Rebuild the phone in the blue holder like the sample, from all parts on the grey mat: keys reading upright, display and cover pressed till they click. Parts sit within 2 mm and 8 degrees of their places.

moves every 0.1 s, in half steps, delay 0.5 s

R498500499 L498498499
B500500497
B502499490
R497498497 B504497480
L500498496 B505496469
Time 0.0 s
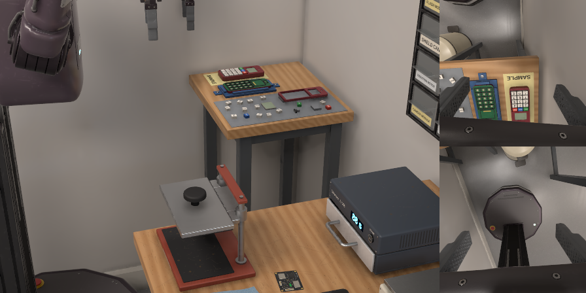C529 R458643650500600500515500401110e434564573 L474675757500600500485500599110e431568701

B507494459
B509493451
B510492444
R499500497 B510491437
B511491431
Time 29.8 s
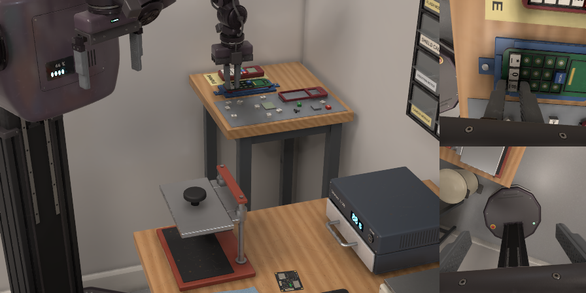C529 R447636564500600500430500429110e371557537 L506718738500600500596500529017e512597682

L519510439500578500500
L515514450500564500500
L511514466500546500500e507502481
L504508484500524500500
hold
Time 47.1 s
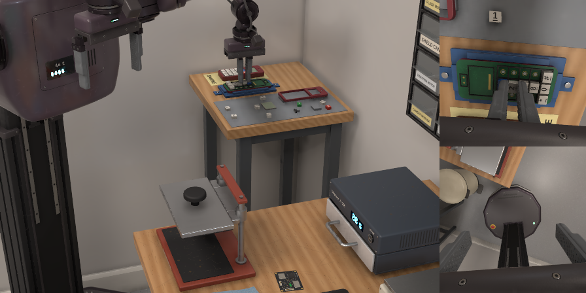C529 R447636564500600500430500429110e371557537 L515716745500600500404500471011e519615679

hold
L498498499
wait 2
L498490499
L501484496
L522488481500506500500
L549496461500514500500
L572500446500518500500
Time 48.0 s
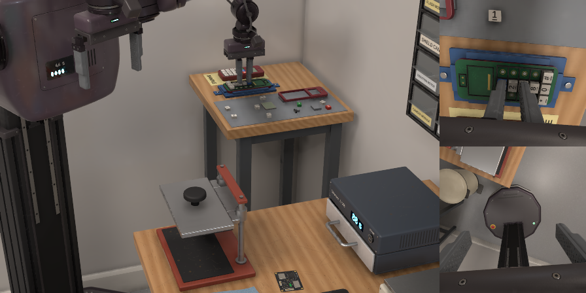C529 R447636564500600500430500429110e371557537 L515717745500600500404500471017e519615679

L582502437500520500500
L585504434500522500500e509486454
L583506435500522500500
L579508440500520500500
L570508445500516500500
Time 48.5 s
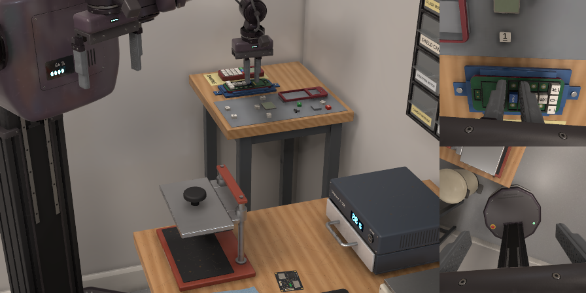C529 R447636564500600500430500429110e371557537 L522715740500600500403500477017e520614674

L555508457498514499500
L537504471498510499500
L518502486
hold
hold
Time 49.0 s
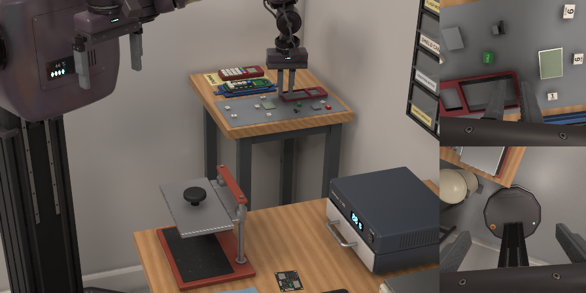C529 R447636564500600500430500429110e371557537 L545717722500600500400500496017e523611661

hold
L524494492501486498500
L554492482501470498500
L571494478500460500500
L572498478500460500500
L560500482500466500500
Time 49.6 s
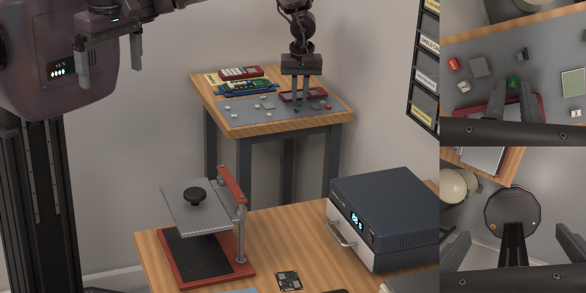C529 R447636564500600500430500429110e371557537 L553718717500600500400500502017e523612659

L539500487500476500500
L517500494501488498500
L503498497
hold
L496496500500500500500
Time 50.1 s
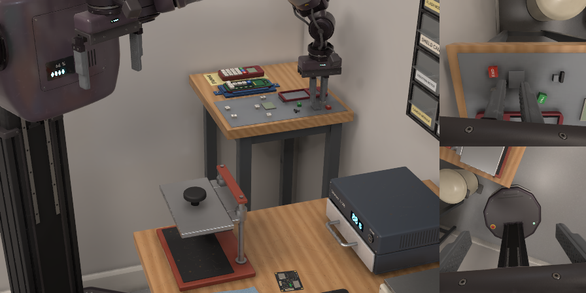C529 R447636564500600500430500429110e371557537 L567718712500600500403500476017e523611663

L497498501
hold
hold
L496506499
L496512499
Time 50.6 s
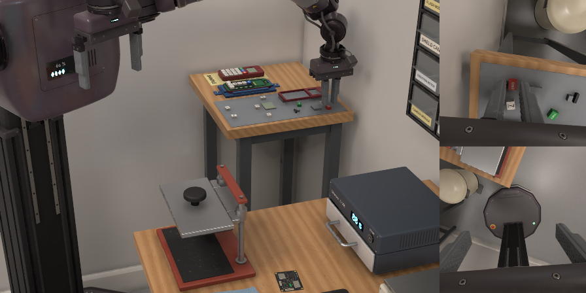C529 R447636564500600500430500429110e371557537 L573718711500600500406500465017e522612665

L496512500
L498508499
hold
hold
L496498499500502500491
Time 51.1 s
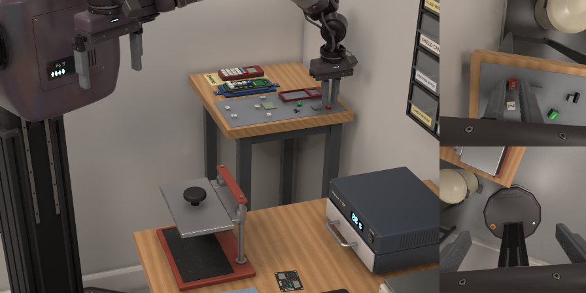C529 R447636564500600500430500429110e371557537 L573719711500600500406500465017e522612665

hold
hold
hold
hold
hold
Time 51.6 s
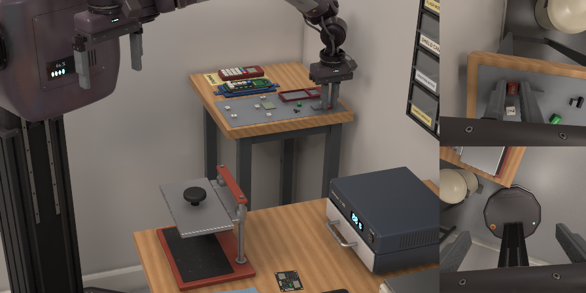C529 R447636564500600500430500429110e371557537 L573721711500600500406500465017e523614666

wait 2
L497486501
L492474503
L468476516
L438484532500502500500e497480497
L416486547
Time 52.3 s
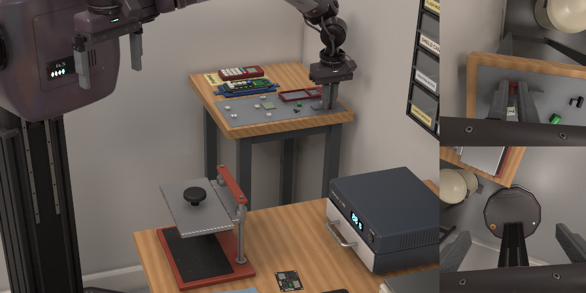C529 R447636564500600500430500429110e371557537 L573721711500600500406500465011e523614666

L407486554500502500500
L401488557500504500500
L400490556
L399492558500502500500
L401492557500502500500
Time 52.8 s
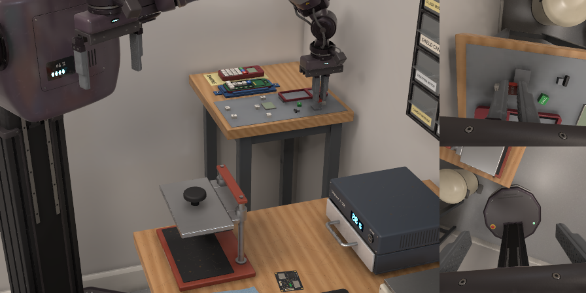C529 R447636564500600500430500429110e371557537 L564717716500600500406500466011e522610664

L405496554500502500500
L416500547500502500500
L434500537499502502500
L454500525
L474500512e494498515
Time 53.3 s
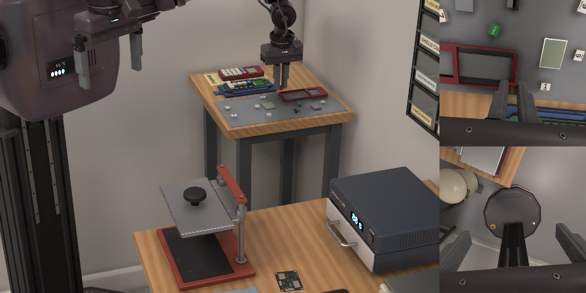C529 R447636564500600500430500429110e371557537 L538714731500600500405500469011e522609667

hold
hold
hold
L497508501
L497516501
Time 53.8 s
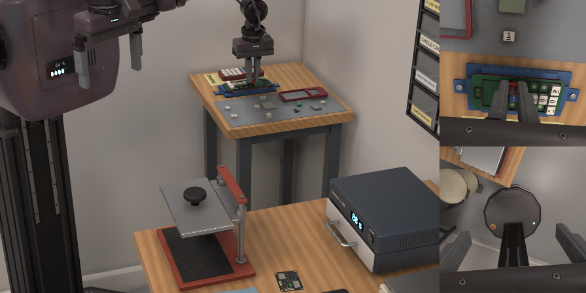C529 R447636564500600500430500429110e371557537 L520715742500600500405500470011e520613675

L497512501
L498506499501500498506
L498502499
hold
hold
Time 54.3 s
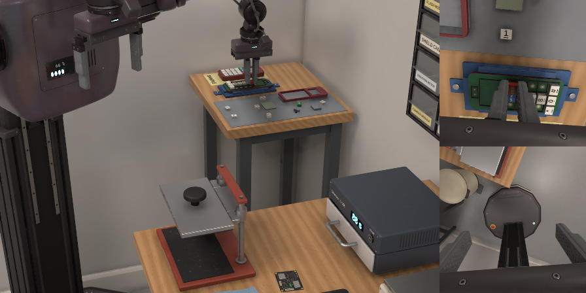C529 R447636564500600500430500429110e371557537 L519716742499600500405499470011e519612676

hold
hold
hold
hold
L498490499
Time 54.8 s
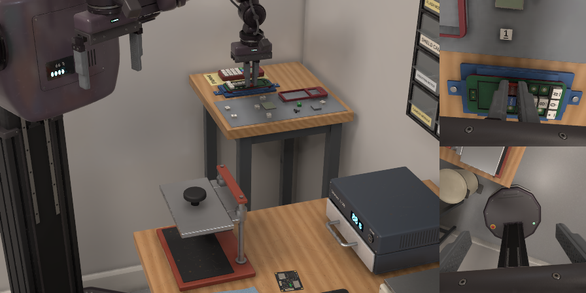C529 R447636564500600500430500429110e371557537 L519718742500600500405500470012e519613677

L503484497
L532486484500496500500
L565492469500490500500
L592496456500486500500
L607498451500486500500
L612502447500484500500
L612506448500484500500
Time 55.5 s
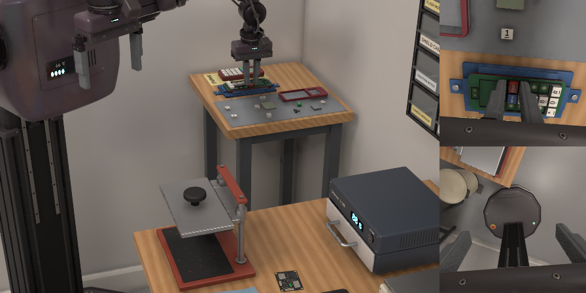C529 R447636564500600500430500429110e371557537 L520716742500600500405500470017e520612676

L606508453499486497500
L594508456499486497500
L572506468500490500500
L549502478500494500500
L522500487501496498500
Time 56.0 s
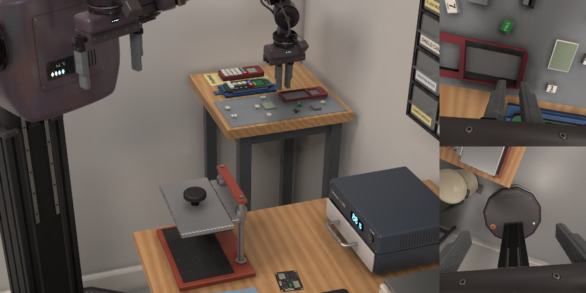C529 R447636564500600500430500429110e371557537 L545716730499600500409500458017e521609669

hold
hold
hold
L475494497500522500500
L451492494500546500500e507490466
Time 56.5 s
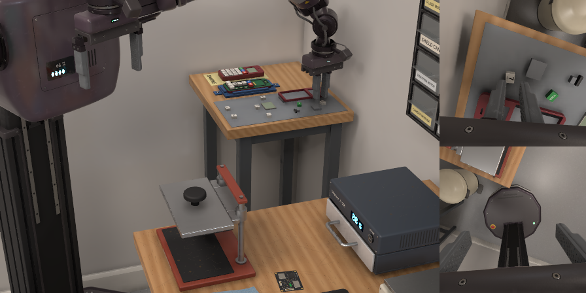C529 R447636564500600500430500429110e371557537 L569718720499600500414499449017e521612672

L434494492500556500500
L433498491500558500500
L445502494500550500500
L461504496500536500500
L479502498500518500500
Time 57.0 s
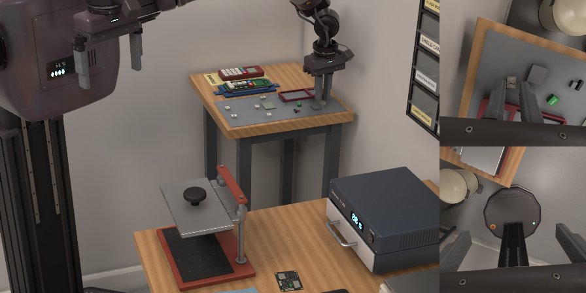C529 R447636564500600500430500429110e371557537 L568718719500600500411500454017e521611669

hold
hold
hold
L496506499
L498512499
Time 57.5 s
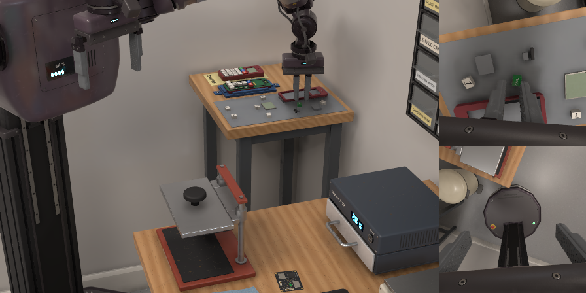C529 R447636564500600500430500429110e371557537 L553718717500600500400500501017e523612658

L498512499
L498508499
hold
L498500499
L498498499500500500491
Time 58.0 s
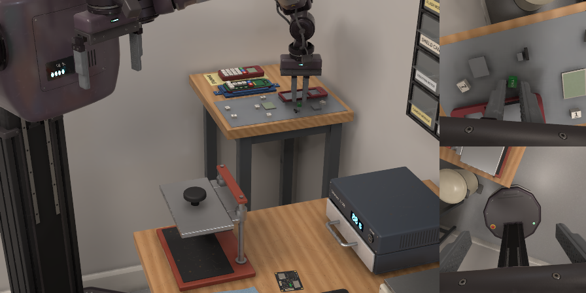C529 R447636564500600500430500429110e371557537 L553720717500600500400500501017e524613658

L497498501
hold
hold
hold
hold
hold
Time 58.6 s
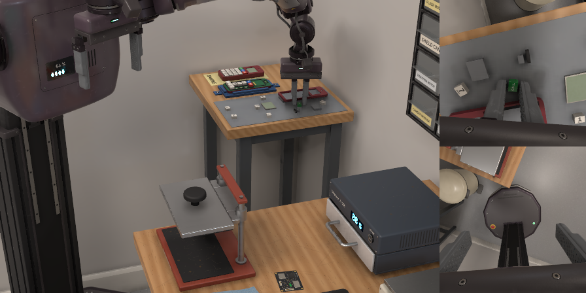C529 R447636564500600500430500429110e371557537 L553721717500600500400500501017e524614659

hold
L498482499
L492468503
L472470523500494500500
L448480547500488500500
L430484565498482499500
L418486574498480499500
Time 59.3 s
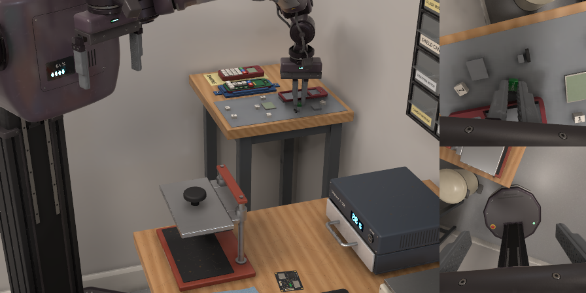C529 R447636564500600500430500429110e371557537 L553721717500600500400500501011e524614659

L414490579500480500500e487504561
L415492577500480500500e485506563
L419496572500480500500e481508561
L428502567500482500500
L444502551500488500500
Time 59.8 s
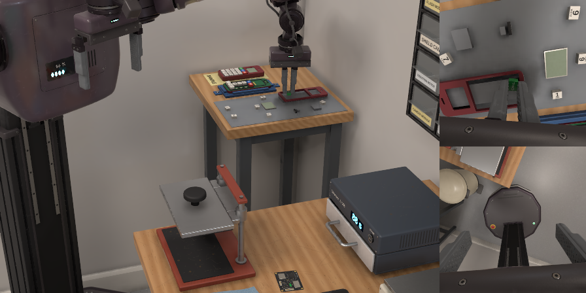C529 R447636564500600500430500429110e371557537 L543715726500600500400500493011e523611663

L460500536502492501500
L478500517
L492498503500498500500
L498498499
hold
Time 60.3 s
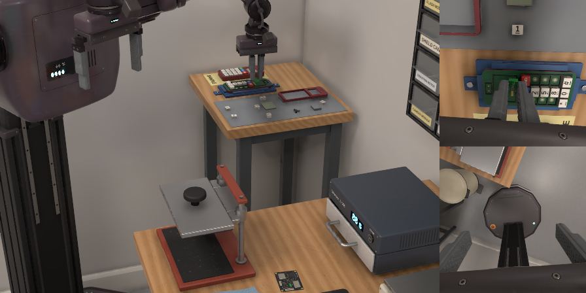C529 R447636564500600500430500429110e371557537 L522714746500600500403500474011e518614680

L497500501
L497508501
L498514499
L498512499
L498508499500500500506
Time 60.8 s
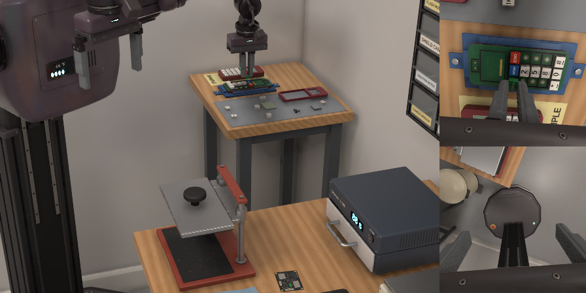C529 R447636564500600500430500429110e371557537 L517714751500600500404500470011e516615684

hold
hold
hold
hold
hold
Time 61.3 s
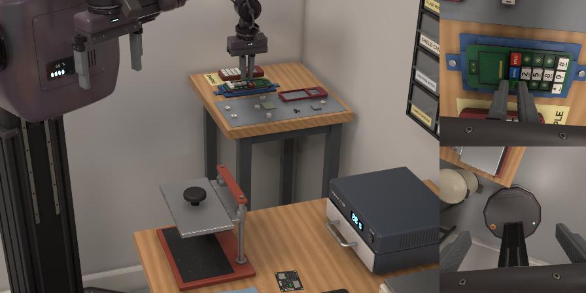C529 R447636564500600500430500429110e371557537 L517717751500600500404500470011e516616685

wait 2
L498490499
L498484493
L503486465
L508490428501502498500
L515494399500504500500
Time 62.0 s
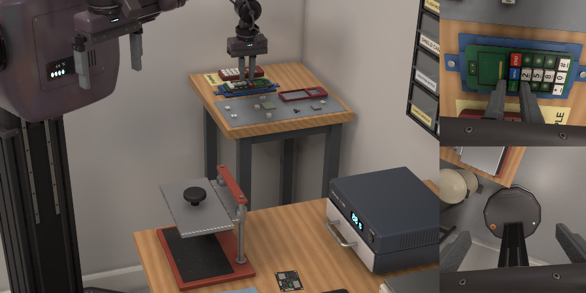C529 R447636564500600500430500429110e371557537 L517718751500600500405500470017e516616685

L516500384500506500500
L516508386
L513514398500504500500
L510512423
L505508446499502502500
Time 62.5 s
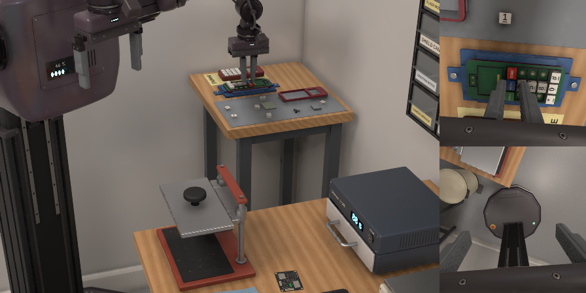C529 R447636564500600500430500429110e371557537 L518715743500600500404500471017e519613677

L502504473
L499500491
hold
hold
L497506501
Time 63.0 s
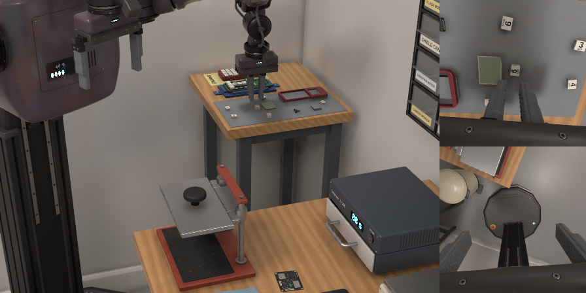C529 R447636564500600500430500429110e371557537 L522717715500600500403500475017e523608653

L499514502
L500514500
L498508499
hold
L496500500
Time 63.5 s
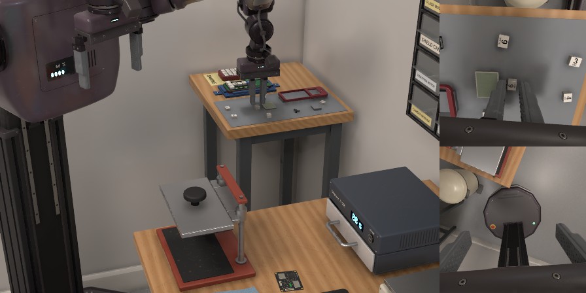C529 R447636564500600500430500429110e371557537 L523718712500600500403500475017e523608650

L498500499501500498491
hold
L498498499
hold
hold
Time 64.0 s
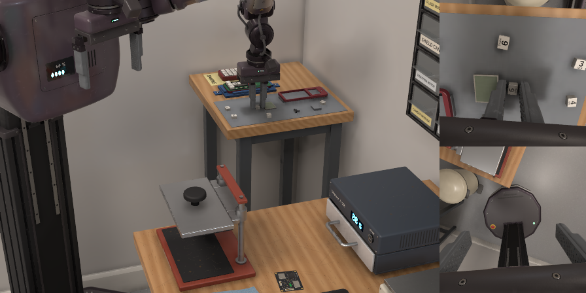C529 R447636564500600500430500429110e371557537 L523721712500600500403500475017e523609651

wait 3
L498486499
L496474505
L486474525500498500500
L477478549
L471480570498496499500
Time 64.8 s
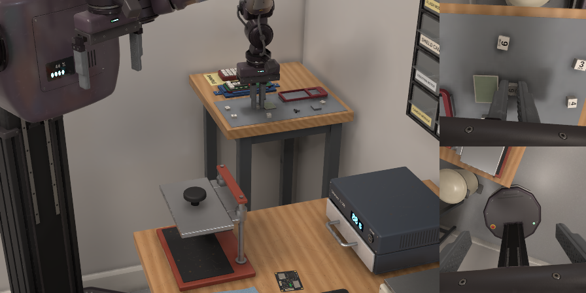C529 R447636564500600500430500429110e371557537 L523721712500600500403500475011e523609651

L469482582498496499500
L467488582500496500500
L470494574500496500500
L476498557
L482502540
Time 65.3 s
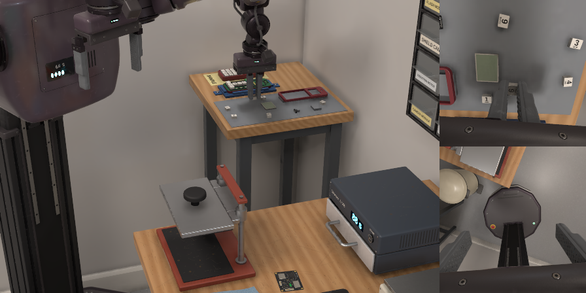C529 R447636564500600500430500429110e371557537 L520716719500600500403500474011e523609654

L490500520
L494498504502498501500
L498498499
hold
L498500499
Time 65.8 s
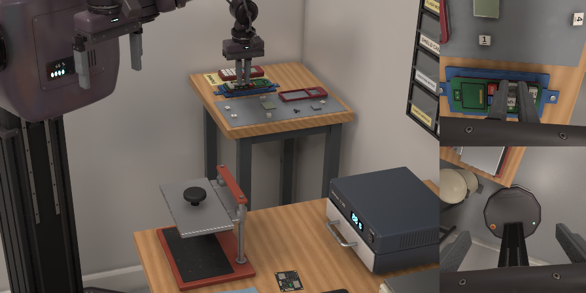C529 R447636564500600500430500429110e371557537 L513714738500600499404500471011e521612672

L497508501
L498516499
L498514499
L498506499501500498506
hold
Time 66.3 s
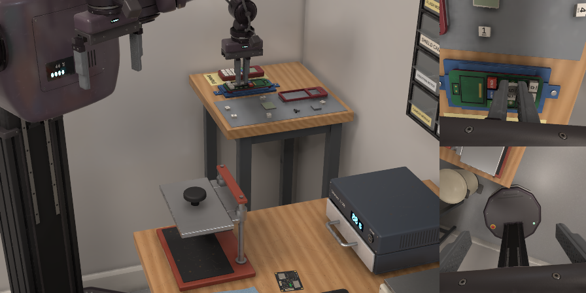C529 R447636564500600500430500429110e371557537 L513714740500600500405500470011e520613674

L496500500
hold
hold
hold
L498498499
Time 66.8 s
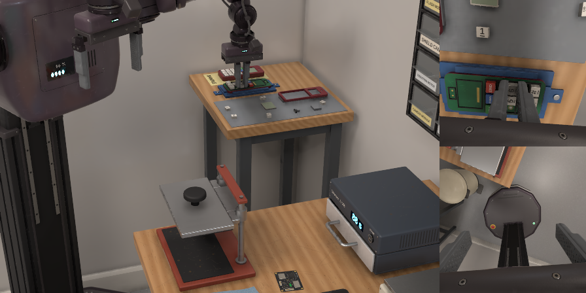C529 R447636564500600500430500429110e371557537 L513717740500600500405500470011e520614674

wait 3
L498490499
L495484496
L487486472498496499500
L481490443498494499500e509480459
L473496424500492500500
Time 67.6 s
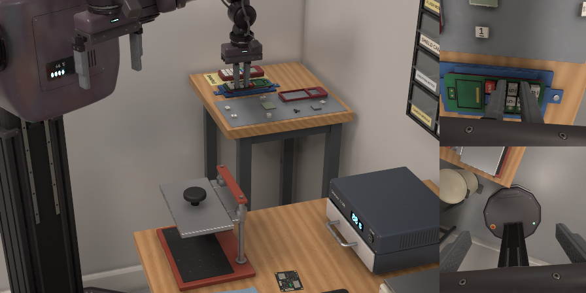C529 R447636564500600500430500429110e371557537 L512718740500600500405500470017e520614674

L468502411500490500500
L467508413500490500500
L472512423499490502500
L477512442499492502500
L483508459
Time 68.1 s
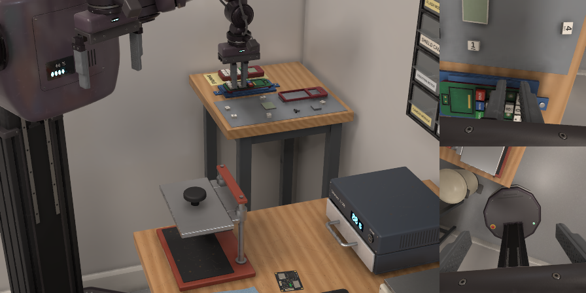C529 R447636564500600500430500429110e371557537 L510715732501600500406500467017e521611669

L491504479500498500500
hold
hold
hold
L497506501
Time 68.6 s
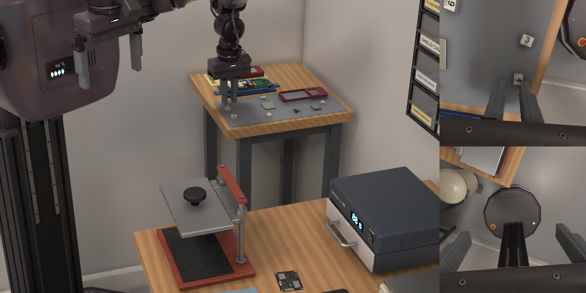C529 R447636564500600500430500429110e371557537 L503718711500600500409500459017e523608654

L497512501498502499500
L497512501
L500508500
L498504499
hold
hold
